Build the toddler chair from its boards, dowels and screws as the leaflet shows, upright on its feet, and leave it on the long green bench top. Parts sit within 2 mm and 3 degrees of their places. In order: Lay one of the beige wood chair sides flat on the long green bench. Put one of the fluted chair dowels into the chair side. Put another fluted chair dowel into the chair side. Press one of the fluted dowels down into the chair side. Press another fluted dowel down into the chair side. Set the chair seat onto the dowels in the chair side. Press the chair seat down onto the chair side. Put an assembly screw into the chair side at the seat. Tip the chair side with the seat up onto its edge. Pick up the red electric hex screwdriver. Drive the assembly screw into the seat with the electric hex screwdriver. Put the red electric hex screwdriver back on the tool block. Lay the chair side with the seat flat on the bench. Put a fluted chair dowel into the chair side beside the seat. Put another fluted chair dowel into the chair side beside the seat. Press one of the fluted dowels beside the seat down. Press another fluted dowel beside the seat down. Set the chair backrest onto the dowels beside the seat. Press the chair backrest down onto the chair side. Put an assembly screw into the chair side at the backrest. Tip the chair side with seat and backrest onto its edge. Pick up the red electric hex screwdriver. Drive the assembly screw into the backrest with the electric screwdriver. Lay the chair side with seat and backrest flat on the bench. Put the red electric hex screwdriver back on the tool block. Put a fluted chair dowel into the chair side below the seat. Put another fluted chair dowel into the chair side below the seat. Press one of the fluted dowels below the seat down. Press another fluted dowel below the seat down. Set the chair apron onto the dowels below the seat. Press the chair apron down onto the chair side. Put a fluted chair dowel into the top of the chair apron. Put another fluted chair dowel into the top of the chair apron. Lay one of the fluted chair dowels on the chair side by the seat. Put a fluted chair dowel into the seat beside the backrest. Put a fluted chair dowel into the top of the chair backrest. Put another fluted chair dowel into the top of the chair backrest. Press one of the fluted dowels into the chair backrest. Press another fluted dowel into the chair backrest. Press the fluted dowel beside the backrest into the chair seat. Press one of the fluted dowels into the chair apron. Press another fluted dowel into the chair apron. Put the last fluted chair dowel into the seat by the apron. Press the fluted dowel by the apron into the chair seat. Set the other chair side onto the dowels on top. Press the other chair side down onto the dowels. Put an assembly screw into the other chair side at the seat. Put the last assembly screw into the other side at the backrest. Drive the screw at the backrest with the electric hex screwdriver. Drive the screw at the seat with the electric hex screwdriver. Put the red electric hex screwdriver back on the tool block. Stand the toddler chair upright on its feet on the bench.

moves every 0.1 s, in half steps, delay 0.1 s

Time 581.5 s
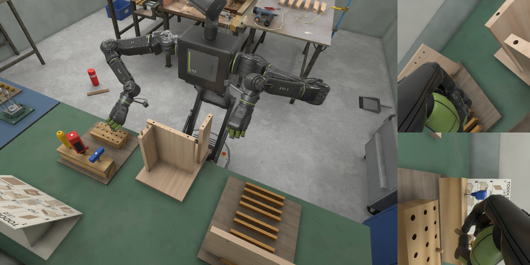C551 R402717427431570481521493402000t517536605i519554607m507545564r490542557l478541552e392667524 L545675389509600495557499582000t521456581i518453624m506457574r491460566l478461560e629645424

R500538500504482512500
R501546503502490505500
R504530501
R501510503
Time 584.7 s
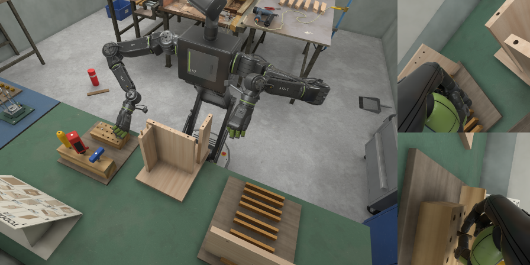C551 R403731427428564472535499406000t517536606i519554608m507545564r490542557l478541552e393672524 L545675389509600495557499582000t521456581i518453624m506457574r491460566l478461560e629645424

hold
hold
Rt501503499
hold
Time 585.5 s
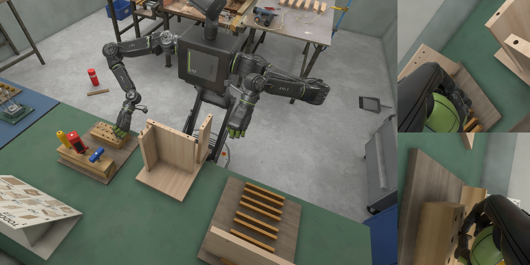C551 R403731427428564472535499406000t517536606i519554608m507545564r490542557l478541552e393673524 L545675389509600495557499582000t521456581i518453624m506457574r491460566l478461560e629645424

R502502501t501502499i501497498
Rt500501500i500499500
Rt500499500i500501500
Rt500496500i500504500
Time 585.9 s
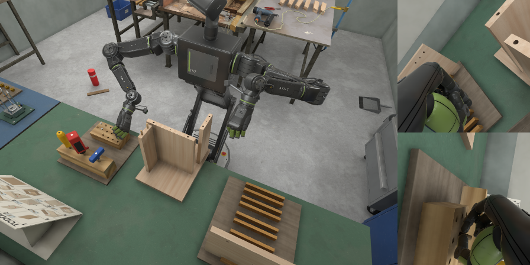C551 R403731427428564472535499406000t518536606i519554608m507545564r490542557l478541552e393673524 L545675389509600495557499582000t521456581i518453624m506457574r491460566l478461560e629645424

Rt500494502i499506500
R499498502t500494500i498511500m500499505r500498503l500499503
Rt500497500i498510500m500500506r500497504
Ri499504500m499500506r500497504
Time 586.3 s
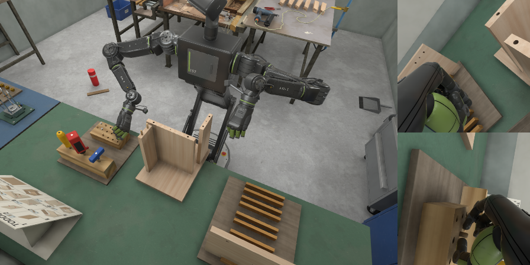C551 R403732427428564473535499406008t517530606i518563607m507544567r490541559l478540554e393673524 L545675389509600495557499582000t521456581i518453624m506457574r491460566l478461560e629645424

Rm499500505r500500505l500500502
Ri500498500m500499504
Rm500500502r500501503l500500502
Ri500499500m500500501
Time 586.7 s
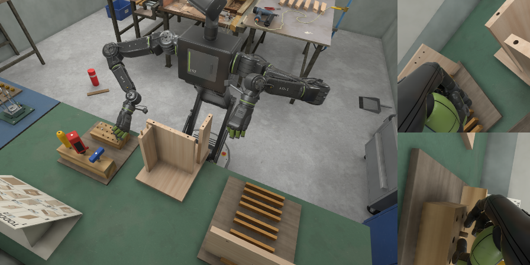C551 R403732427428564473535499406010t517530606i518565608m506543573r490540564l478540556e393673524 L545675389509600495557499582000t521456581i518453624m506457574r491460566l478461560e629645424

R501494503m500500501l500500502
R501476503
R499454502l501499502e494474504
R499444502
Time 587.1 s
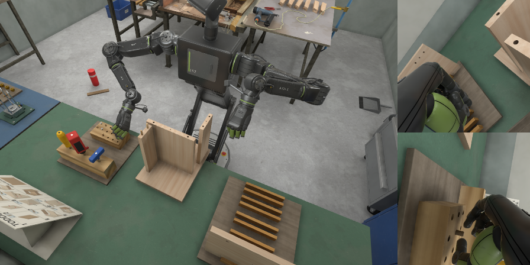C551 R403728427428564472535499406009t517530606i518564608m506543574r490540566l478540558e393672525 L545675389509600495557499582000t521456581i518453624m506457574r491460566l478461560e629645424

R501448503
R502466501
hold
hold
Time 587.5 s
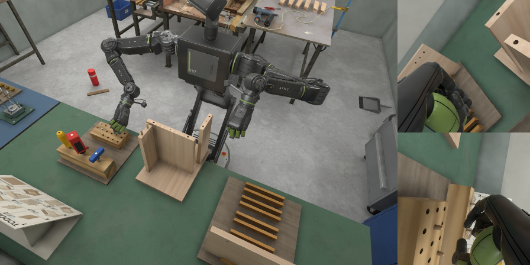C551 R403720427428564472535499406009t517530606i518564608m506543574r490540566l479539559e392667526 L545675389509600495557499582000t521456581i518453624m506457574r491460566l478461560e629645424

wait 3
Rt500498504i499504506
Rt500487514i497516515
Rt501473518i497531516
Rt500466512i499534508
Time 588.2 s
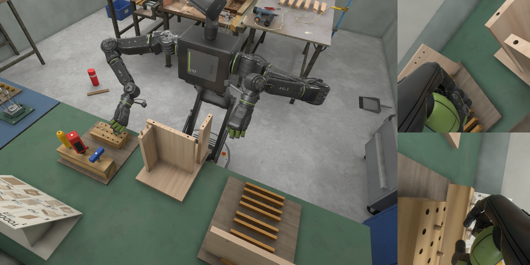C551 R403720427428564472535499406017t518525613i516571616m506543574r490540566l479539559e392667526 L545675389509600495557499582000t521456581i518453624m506457574r491460566l478461560e629645424

Rt499473503
Rt497485498i501509498
hold
hold
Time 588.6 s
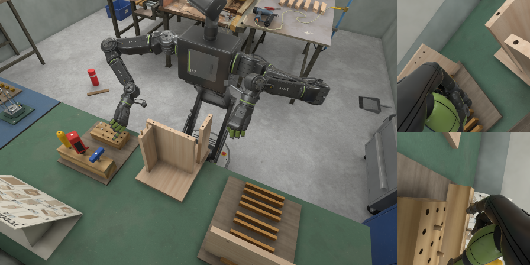C551 R403720427428564472535499406069t516489624i515604624m506543574r490540566l479539559e392667526 L545675389509600495557499582000t521456581i518453624m506457574r491460566l478461560e629645424

R499498502505500487500t499506501i500495501
R499498504510500474500t500511501i500488501
R499496504512500470500t500514501i500489500
R500498504512500470500t500512500i500493499
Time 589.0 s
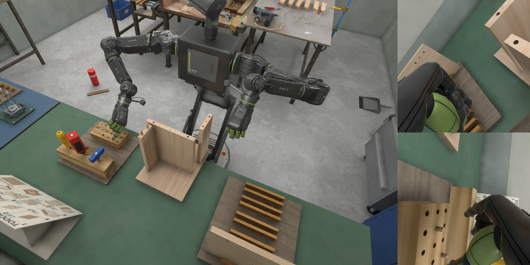C551 R403721428437574476535500406056t515497625i515593627m506543574r490540566l479539559e392666526 L545675389509600495557499582000t521456581i518453624m506457574r491460566l478461560e629645424

R501498503512500470500t500511500i500492499
R499498502512500470500t500512500i500489500
R499500502510500470500t500512500i500488500
R499500504510500470500t500510500i500488500
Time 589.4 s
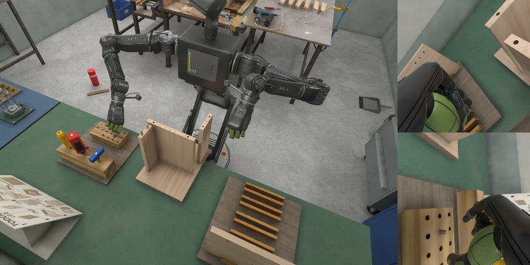C551 R404721428455588483535500406035t515512625i515581625m506543574r490540566l479539559e391662527 L545675389509600495557499582000t521456581i518453624m506457574r491460566l478461560e629645424

R499500504512500470500t500509500i500488500
R499500502511500472500t500509500i500488500
R502498501507500481500t500509500i500495500
Rt500509500i500494500
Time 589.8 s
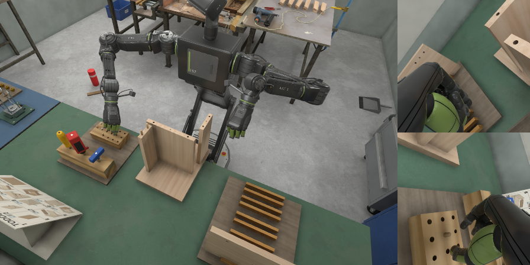C551 R405722428475596490535499407016t515524625i515567626m506543574r490540566l479539559e391661527 L545675389509600495557499582000t521456581i518453624m506457574r491460566l478461560e629645424

R501498503t500503499i500495499m500500499
Rt500503500i500497500m500501500
Rt500503499i500496499
Rt500502500i500500501m500500501
Ri500501500
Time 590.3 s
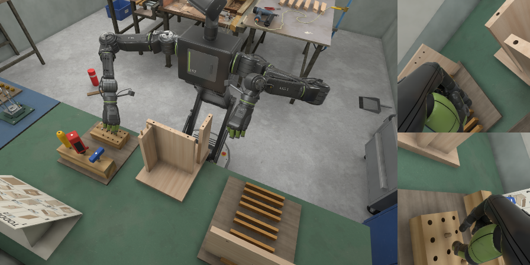C551 R405722428476597490536500407006t515531624i515561625m506544574r490540566l479539559e391660527 L545675389509600495557499582000t521456581i518453624m506457574r491460566l478461560e629645424

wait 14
R504498501
hold
R502498501
hold
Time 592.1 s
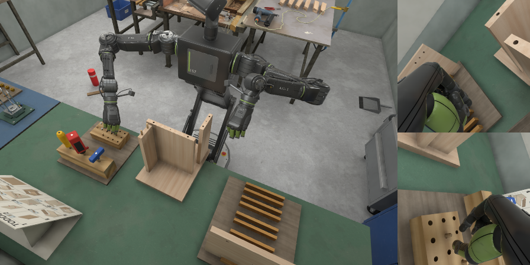C551 R405722428476597491535500406007t515531624i515562625m506544575r490540566l479539559e391660527 L545675389509600495557499582000t521456581i518453624m506457574r491460566l478461560e629645424

hold
R504512501
R506524502
R505528504
R503522503
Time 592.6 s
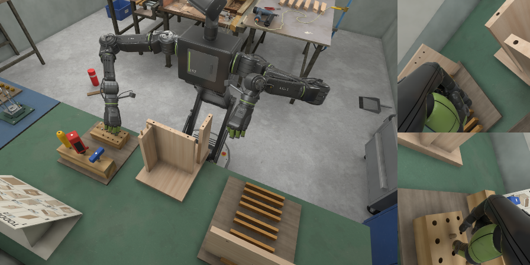C551 R406726428476597491535500406007t515531624i515562625m506544575r490540566l479539559e391661526 L545675389509600495557499582000t521456581i518453624m506457574r491460566l478461560e629645424

R501512503
hold
hold
R500498500
Rt500504500i501496500
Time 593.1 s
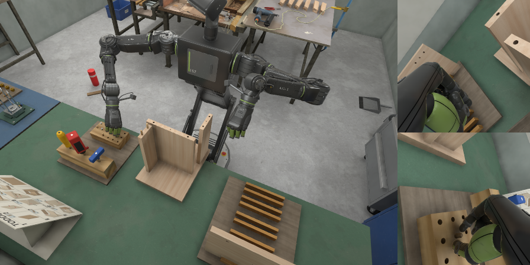C551 R406728429476597491535500406007t515531624i515562625m506544575r490540566l479539559e391663526 L545675389509600495557499582000t521456581i518453624m506457574r491460566l478461560e629645424

hold
Rt500504500i500496500
Rt500504500i500496500
Rt500504500i500496500
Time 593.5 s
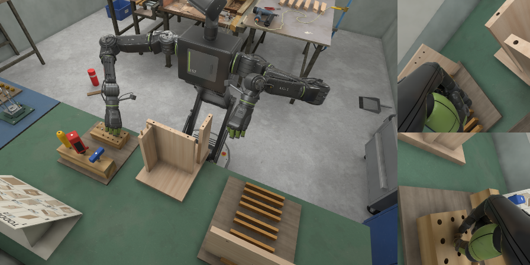C551 R406728428476597491535500406000t515535624i516558625m506544575r490540566l479539559e391663526 L545675389509600495557499582000t521456581i518453624m506457574r491460566l478461560e629645424

Rt499504500i500495500
Rt500502499i500497499m500500499
Rt501505498i501495498m500500497r500500498l500500498
Rr500500497
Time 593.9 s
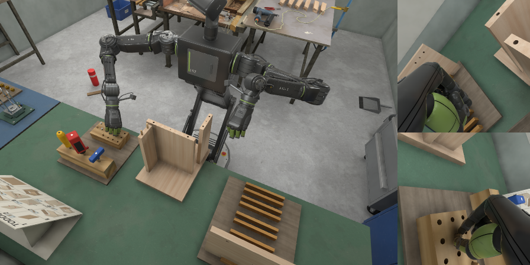C551 R406728428476597491535500406000t515537625i516556626m506544574r490540566l479539559e391663526 L545675389509600495557499582000t521456581i518453624m506457574r491460566l478461560e629645424

Rt501508498i501493498m500500497l500500497
Rm500500497r500500497
Rt500507498m500500497r500500497l500500498
hold
